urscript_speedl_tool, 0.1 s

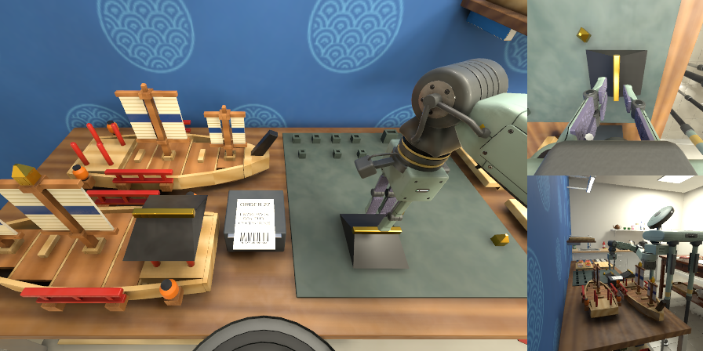R 223 390 275, -1 100 1, 0 1 -100, 27. Base. Head 0 46. Camera 491, 0 72 70, 100 0 0

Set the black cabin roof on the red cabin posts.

speedl(in_tool([0.015, 0.003, 0.043, 0.00, 0.00, 0.00]), a=5)
rq_move(198)
set_base([0.000, 0.000, 0.00])
set_head([0.00, 0.00])
